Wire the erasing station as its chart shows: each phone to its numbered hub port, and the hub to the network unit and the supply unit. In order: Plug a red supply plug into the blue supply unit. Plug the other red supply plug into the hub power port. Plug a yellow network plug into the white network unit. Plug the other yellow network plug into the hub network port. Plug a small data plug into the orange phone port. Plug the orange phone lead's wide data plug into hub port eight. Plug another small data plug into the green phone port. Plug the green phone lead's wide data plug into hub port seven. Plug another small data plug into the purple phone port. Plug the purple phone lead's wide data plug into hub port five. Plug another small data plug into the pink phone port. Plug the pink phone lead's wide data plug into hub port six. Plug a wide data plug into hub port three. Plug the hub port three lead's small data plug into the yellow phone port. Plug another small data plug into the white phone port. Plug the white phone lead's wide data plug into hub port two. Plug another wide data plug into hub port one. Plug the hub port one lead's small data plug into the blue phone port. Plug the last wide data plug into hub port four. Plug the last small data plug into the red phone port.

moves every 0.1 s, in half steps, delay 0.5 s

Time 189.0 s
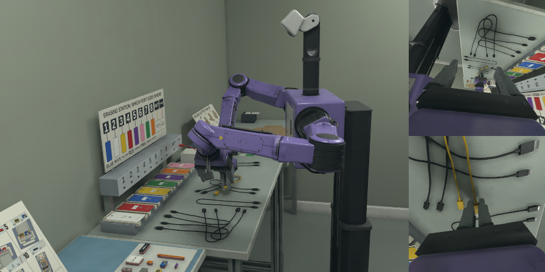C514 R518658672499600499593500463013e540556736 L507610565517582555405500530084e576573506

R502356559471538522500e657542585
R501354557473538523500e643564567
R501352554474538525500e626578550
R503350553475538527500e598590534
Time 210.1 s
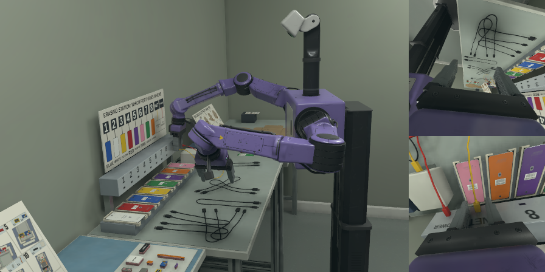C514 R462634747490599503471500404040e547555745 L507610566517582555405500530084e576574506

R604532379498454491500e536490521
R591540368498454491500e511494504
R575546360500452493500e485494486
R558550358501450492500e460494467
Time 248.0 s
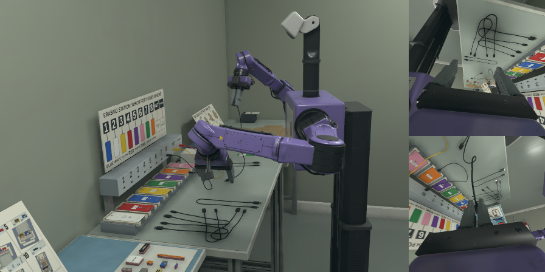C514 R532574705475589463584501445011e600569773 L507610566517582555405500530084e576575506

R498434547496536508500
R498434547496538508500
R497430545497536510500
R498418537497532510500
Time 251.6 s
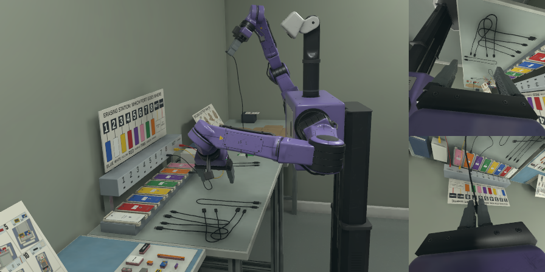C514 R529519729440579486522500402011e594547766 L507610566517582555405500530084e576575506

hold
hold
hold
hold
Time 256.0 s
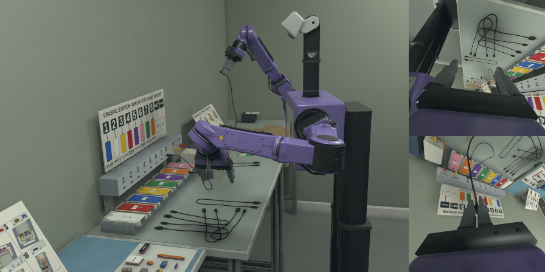C514 R522543731447582478538500408011e597562772 L508610566517582555405500530084e576575506

R493602395507520477500e433460471
R493608395507526477500e424460462
R493612395505530476500
R493616398503530478500
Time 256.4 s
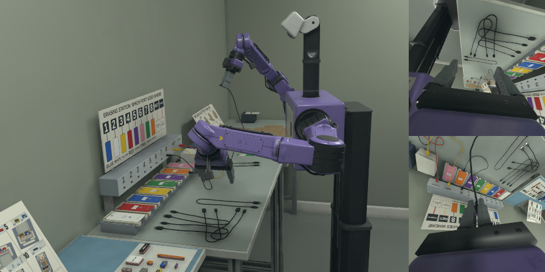C514 R521556713458589484538501408011e591557770 L507610565517582555405500530084e576575506

R488620404503532478500
R480626414502532479500e405488437
R468632431500534480500e407508440
R457636450500534483500e415526447
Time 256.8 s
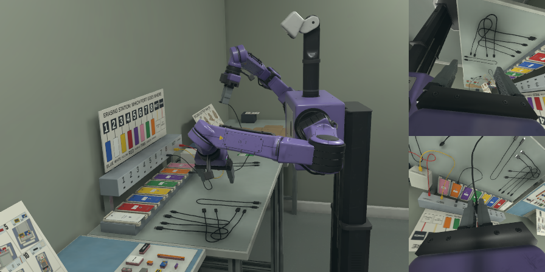C514 R520572696470595492529501404011e580551765 L507610566517582555405500530084e576575506

R446638468499534486500e425542457
R438638487498532487500e435554464
R432638496497532490500e441562469
R430638503497530490500e447566470
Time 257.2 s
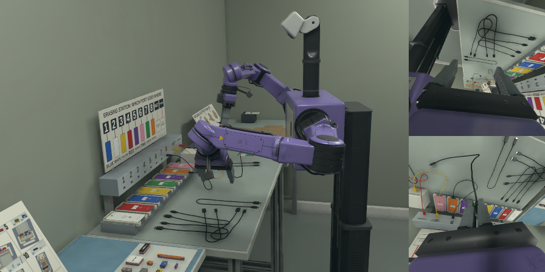C514 R518592680482598499512501401011e565545755 L508610566517582555405500530084e576575506

R428636504497530492500e451570469
R424630505497526492500e454568462
R416614506496520495500e459568463
R410592508499512498500e462558456
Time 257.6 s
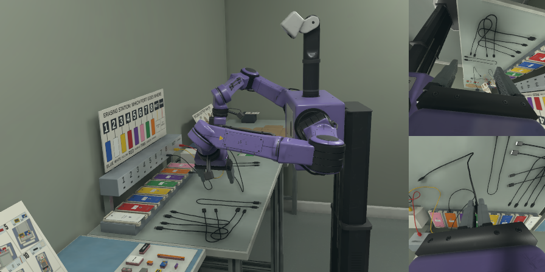C514 R511612673491600501495501400011e551551747 L507610565517582555405500530084e576575506

R410572510e467550457
R414556515500504503500e474544462
R420546518e480538467
R427538520e481536469
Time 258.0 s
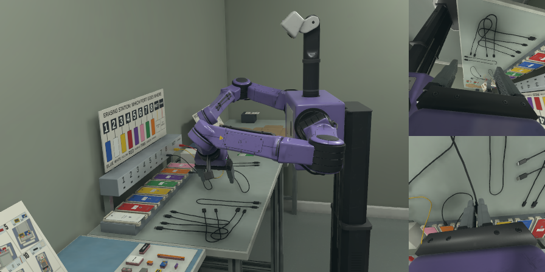C514 R499637673499600501476501403011e543562741 L507610566517582555405500530084e576575506

R439530519e488528474
R449522516e486524475
R462514513e490516480
R470506510e495512486
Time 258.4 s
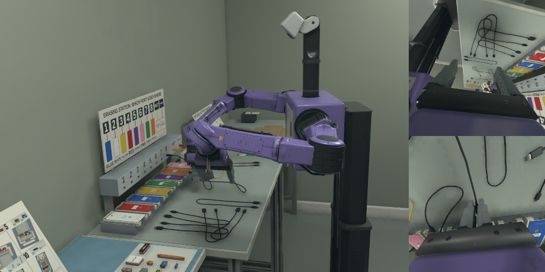C514 R486650674501600500471501404011e537571734 L507610566517582555405500530084e576575506

R478502507
R480500507
R480498507
R480498507
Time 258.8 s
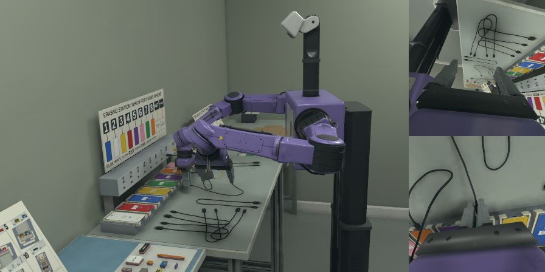C514 R474657677501600500470500404011e534576729 L507610566517582555405500530084e576574506

R479498508
R474500509
hold
R478500507
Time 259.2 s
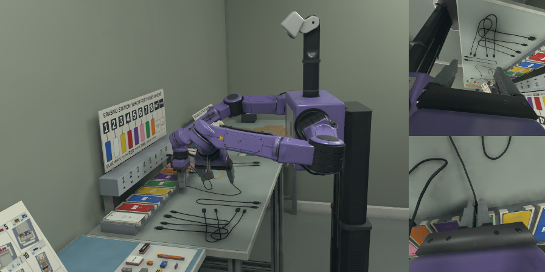C514 R470658678500600500470500405011e533578727 L507610566517582555405500530084e576575506

hold
hold
hold
hold
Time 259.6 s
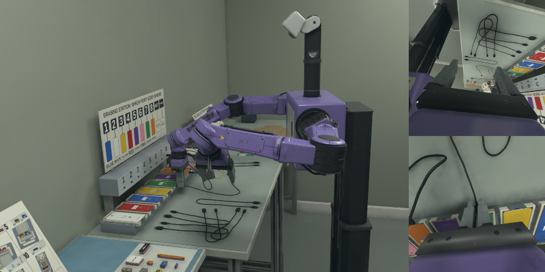C514 R469658679501600500471500404011e533578725 L508610565517582555405499530084e576575506

R491500504
R497500502501500504510
R498500501501500504506
hold
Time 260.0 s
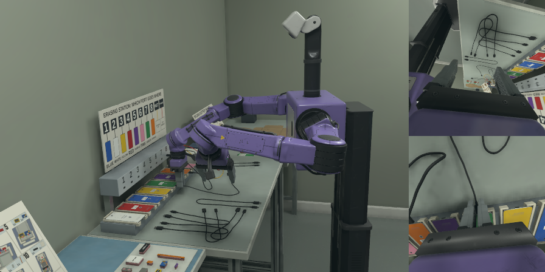C514 R468658679502600500470500404011e532579724 L508610565517582555405499530084e576575506

hold
R503496500
R503492500
R503486500500500500523
R506472498
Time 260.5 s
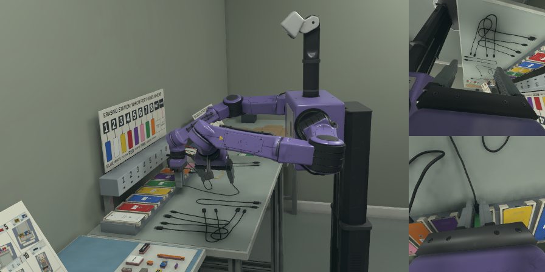C514 R467658679500600500470500404017e532578725 L507610566517582555405500530084e576575506

R518458497500506500500e506480518
R552448496501524502500
R585446503502544503500
R605462536502558503500
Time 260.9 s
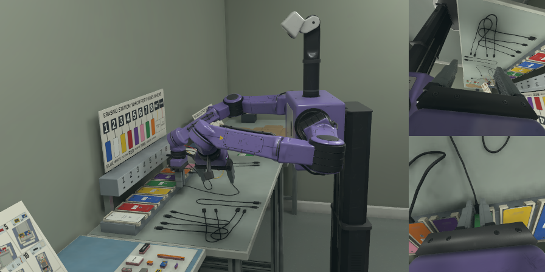C514 R468657679500600500470500404017e533577726 L508610566517582555405500530084e576575506

R606478573502564503500e568452599
R600494605502566503500e580468605
R597502618501566502500e588484604
R595504622503566500500e596488598
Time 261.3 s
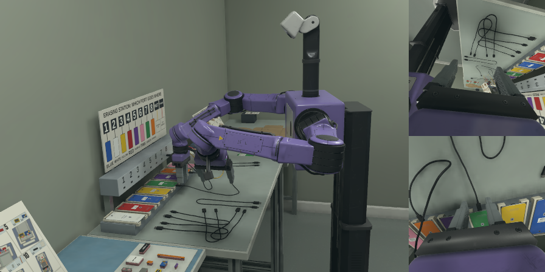C514 R472650678499600500464500407040e534574729 L507610565517582555405500530084e576574506

R595504622503566500500e603498590
R595504622506564501500e610506582
R596504620506564501500e622516578
R596504620506564501500
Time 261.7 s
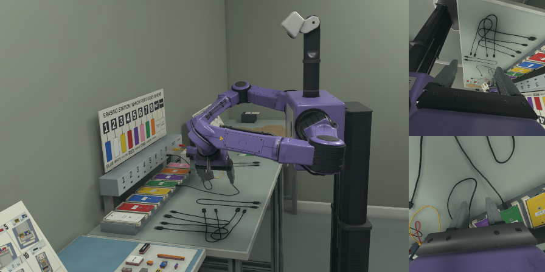C514 R489646690496600503434499425040e544565744 L508610565517582555405500530084e576575506

R595506619506564501500
R589514611506560498500
R578524596506554498500
R553536567503538498500
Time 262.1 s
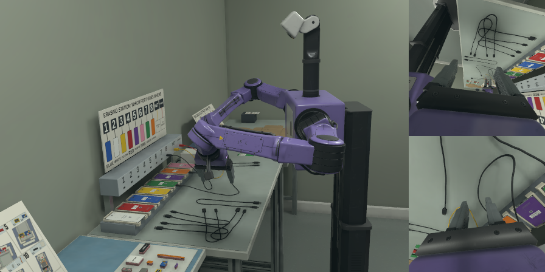C514 R504647710496600506411499454040e561564760 L507610566517582555405500530084e576574506

R529542535
R510532513
R502518503
hold
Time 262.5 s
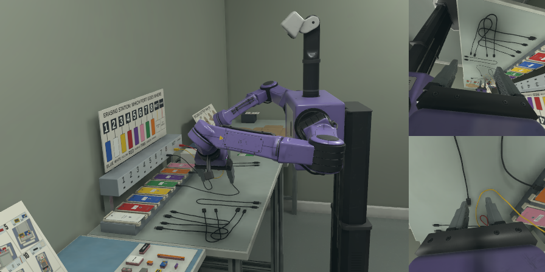C514 R519648729498600509401499488040e583569771 L508610566517582555405500530084e576575506

hold
hold
hold
R501522502500500500492
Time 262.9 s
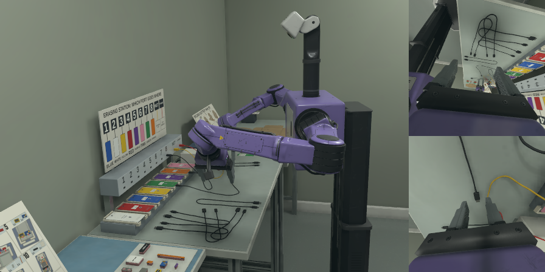C514 R524654735500600510400500500040e592574773 L507610566517582555405500530084e576575506

R501544502500498500500
R502562503
R501562502
R500550503
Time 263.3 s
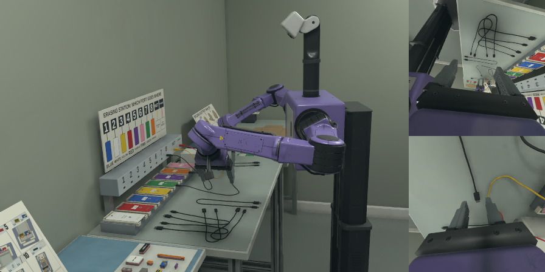C514 R524654735500599510400500500040e592574773 L508610566517582555405500530084e576575506

R501538502
R500520500
hold
R500502500
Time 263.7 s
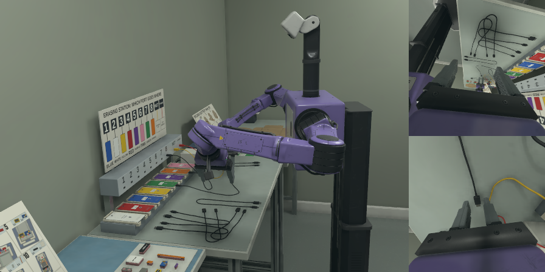C514 R524661735500599510400500499032e590574772 L507610566517582555405500530084e576575506

R500500500500500500468
hold
hold
R500500500
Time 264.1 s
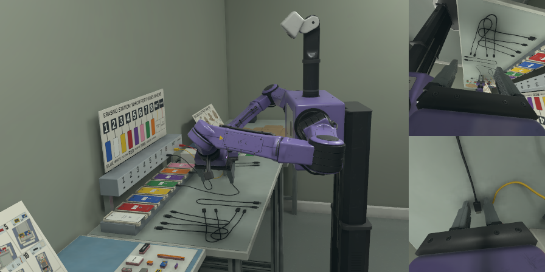C514 R524667736500599510400500499032e586574772 L507610566517582555405500530084e576575506

hold
hold
R498482501
R496460501
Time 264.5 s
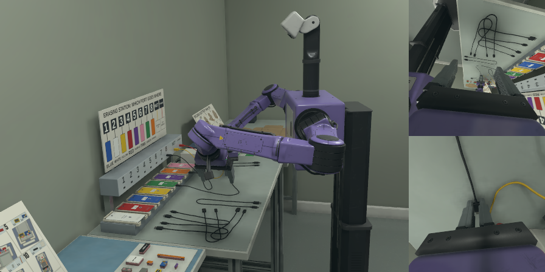C514 R524667736500599510400500499015e586574772 L507610566517582555405500530084e576575506

R490432500500498500500
R481418494502492499500
R453416475502472499500e474480495
R422424454502448499500e427462480
R394436432500428500500
R380444421500418500500
R376448416498414501500
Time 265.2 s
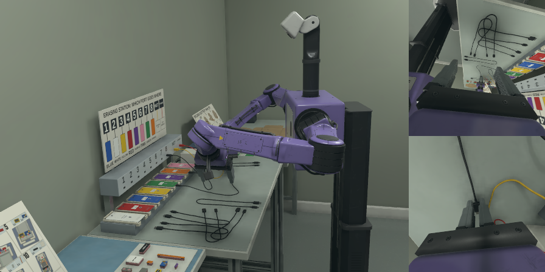C514 R524662736500599510400500499015e588574772 L507610566517582555405500530084e576575506

R375448414498412501500
R375448414498412501500e398480432
R373448415498412501500e402492426
R375454421498416501500e410502425
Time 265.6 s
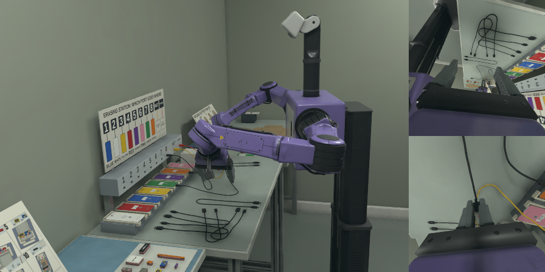C514 R513649730498599511403501476015e580569770 L508610566517582555405500530084e576574506

R377460430498424501500e420506425
R385474454500442503500e431514429
R396486478500462503500e442520436
R410500503500480503500
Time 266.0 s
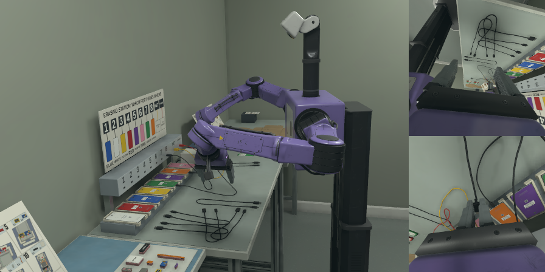C514 R493640716494599508426501433015e561562759 L507610566517582555405500530084e576574506

R420508518
R434512522
R447510520
R461506515
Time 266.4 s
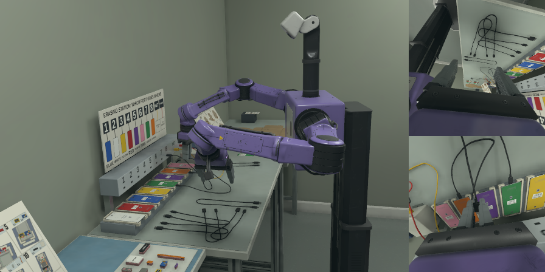C514 R472633704491600504462501407015e547562747 L507610565517582555405500530084e576575506

R471504512
R477500510
R480500510
R480500510
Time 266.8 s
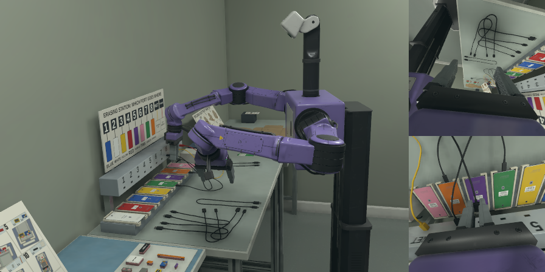C514 R459634705491600503471500404015e539566738 L507610566517582555405500530084e576574506

R479500508
R478500507
R476500508
R477500510
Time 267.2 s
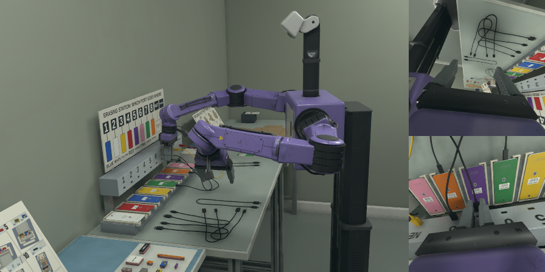C514 R453635707490599503471500404015e537568733 L507610566517582555405500530084e576574506

R479500508
hold
hold
hold
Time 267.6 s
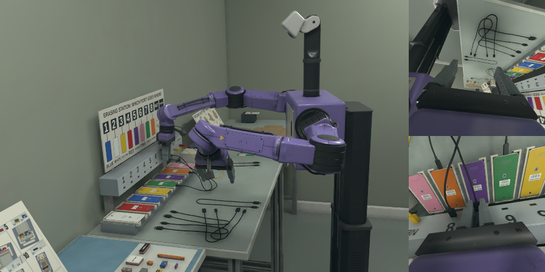C514 R451635708491600503471500404015e535569730 L508610565517582555405499530084e576574506

hold
R492500503
R497500502501500504511
R498500501
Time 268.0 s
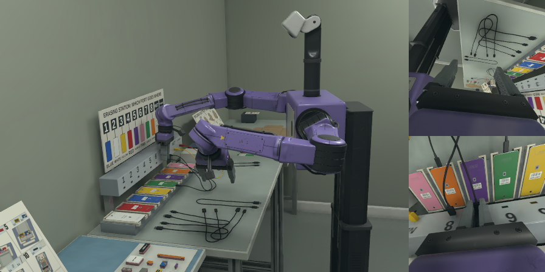C514 R449635708491600503471500404015e534570728 L508610565517582555405499530084e576574506

hold
hold
hold
R503492500e500502503
R503486500500500500514e502502506
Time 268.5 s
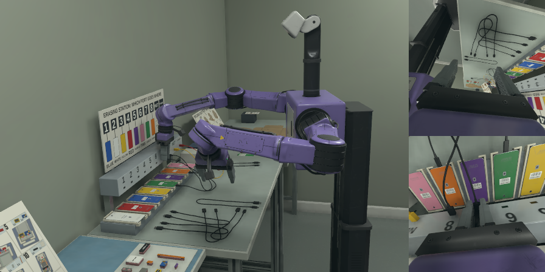C514 R449634708491600503471500404026e534569728 L508610565517582555405500530084e576574506

R509474498500496500500
R522462493500488500500
R552462483499464498500
R582472473500438497500
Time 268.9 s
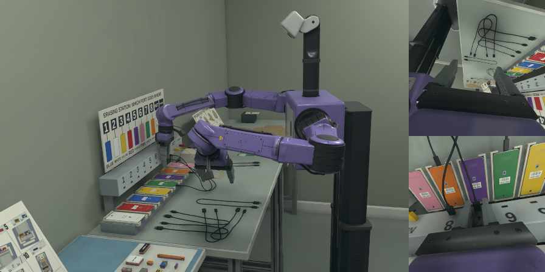C514 R449635708490599503471500404026e535569729 L508610566517582555405500530084e576574506

R600486460499418496500e548488574
R605498450501410494500e543500563
R601510438501408494500e533510547
R596518428501406494500e521516532
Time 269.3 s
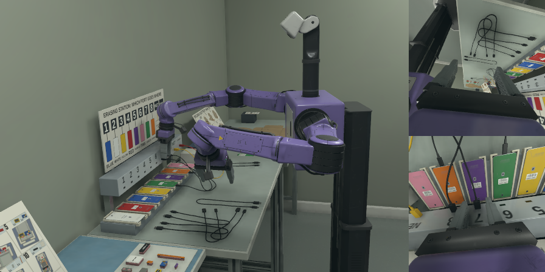C514 R450631708489599503473500404040e536568732 L507610566517582555405500530084e576575506

R592524420501406494500
R593524417502406496500
R593526417502406496500
R592526420502406496500e497518500
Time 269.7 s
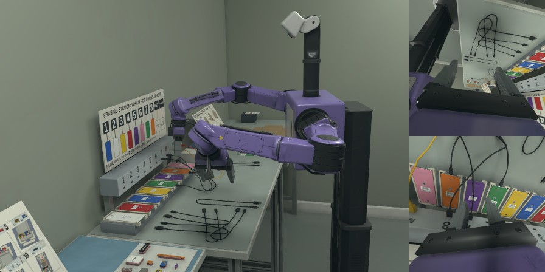C514 R467628701490600499518500402040e543565743 L508610566517582555405500530084e576574506

R591526418502408496500e492522493
R590526420502408496500e488528491
R590526420503408498500
R591524421502408499500
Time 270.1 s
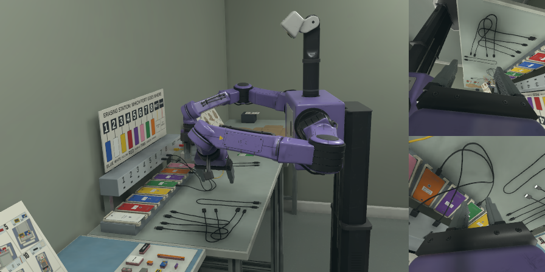C514 R482631688494600496566501425040e546567747 L507610566517582555405500530084e576574506

R591526421502408499500e476520468
R591526421502408499500e475526467
R588524421503408500500e470526457
R588524421503406500500e468526451
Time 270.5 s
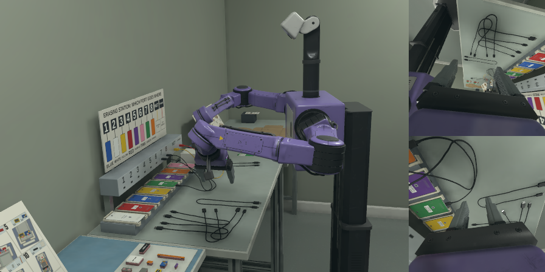C514 R497635675498600495595501469040e545570747 L507610566517582555405500530084e576575506

R588524421503408500500e467524443
R589526422503408500500e467532437
R589524422501408502500e468532429
R586526422501408502500e470534425
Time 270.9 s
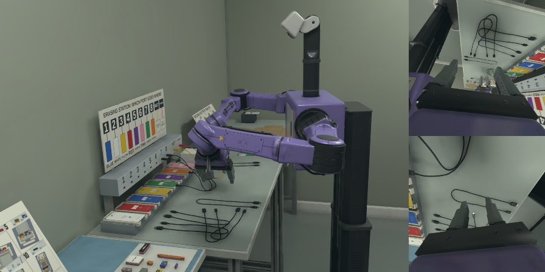C514 R512640662500600496598500521040e541573742 L508610566517582555405500530084e576575506

R583532424501412502500e474538422
R575540433501422502500e480542427
R552546453498446501500e491546452
R529546475
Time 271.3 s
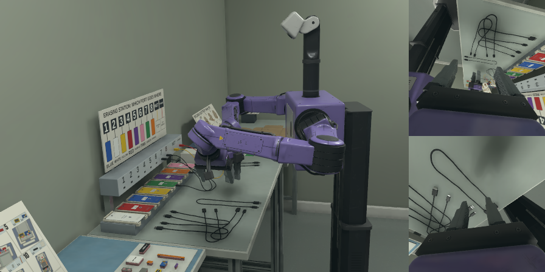C514 R526644649501600499573500568040e536578733 L507610566517582555405500530084e576575506

R510534493
R503518500500498500500
hold
hold
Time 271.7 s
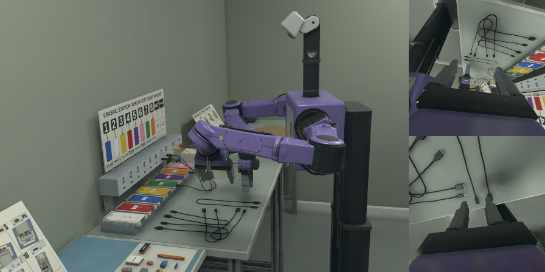C514 R539649636500600501532499595040e531584720 L507610565517582555405500530084e576575506

hold
R500522503500504500488
R498542504498506501500
R499560506500508500500e509540506
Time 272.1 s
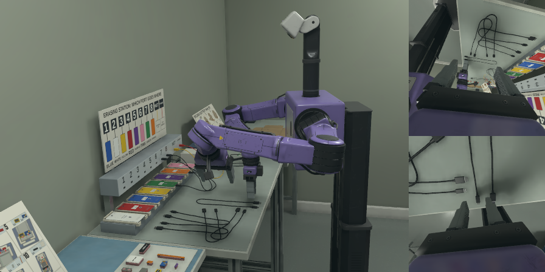C514 R542655635500600500525500597040e531588717 L507610566517582555405500530084e576574506

R499562506
R500552503
R500538500
R502520499
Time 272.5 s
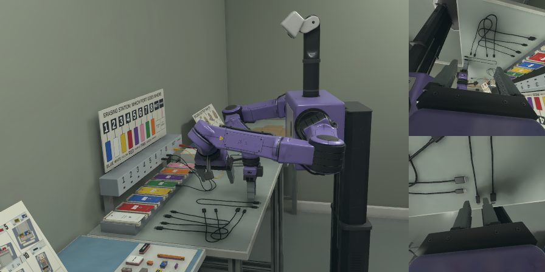C514 R542656635500600500526500597028e531589717 L508610565517582555405500530084e576574506

hold
hold
R500500503498500501472
hold
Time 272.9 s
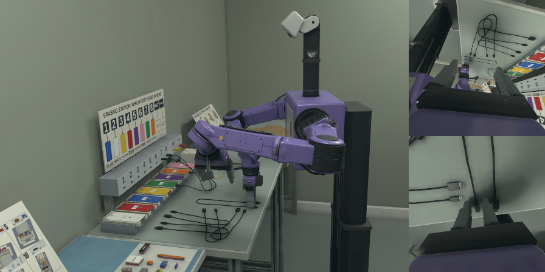C514 R541666635500600500529499596028e533595717 L507610566517582555405500530084e576574506

R500500500
hold
hold
R500500500
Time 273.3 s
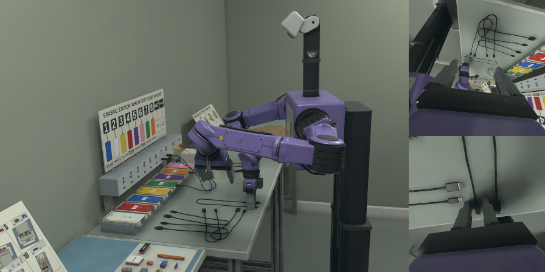C514 R541668635500600500529500596028e533596717 L507610566517582555405500530084e576574506

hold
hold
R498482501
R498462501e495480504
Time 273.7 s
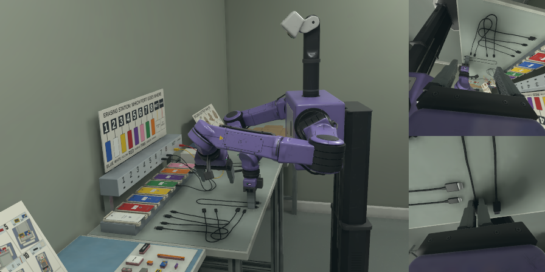C514 R541668635500600500529500596011e533596717 L507610566517582555405500530084e576574506

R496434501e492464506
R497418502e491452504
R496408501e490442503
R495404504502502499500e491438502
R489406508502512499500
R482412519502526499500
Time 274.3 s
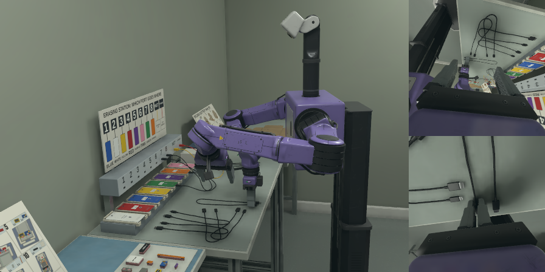C514 R541664635500600500529501596011e533595717 L507610566517582555405500530084e576574506

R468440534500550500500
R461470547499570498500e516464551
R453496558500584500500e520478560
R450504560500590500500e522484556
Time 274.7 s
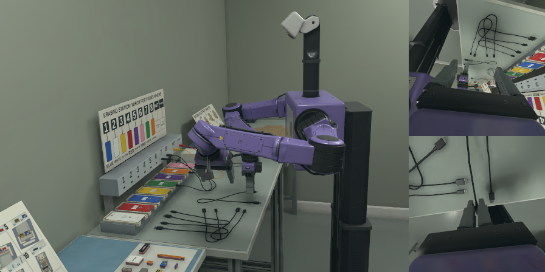C514 R540649636500600500529501596011e531586719 L507610566517582555405500530084e576575506

R449508561500592500500e524480555
R449508561500592500500e525482549
R449506561500592500500e526480548
R449508561502592499500e524484542
